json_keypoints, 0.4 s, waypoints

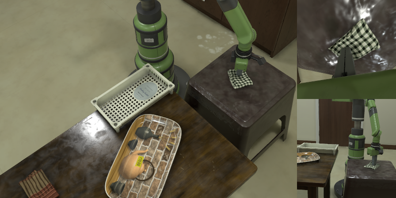R 448 130 471, 0 0 -100, 60 -80 0, 0. Camera 1000 -684 1648, -50 30 -81, 62 78 -9
{"arm": {"points": [447.6, 130.0, 590.5, 442.0, 138.0, 470.5, 454.0, 122.0, 470.5]}}

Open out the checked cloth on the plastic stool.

{"arm": {"points": [437.7, 141.7, 588.9, 434.0, 151.4, 468.9, 440.8, 132.6, 468.8]}}
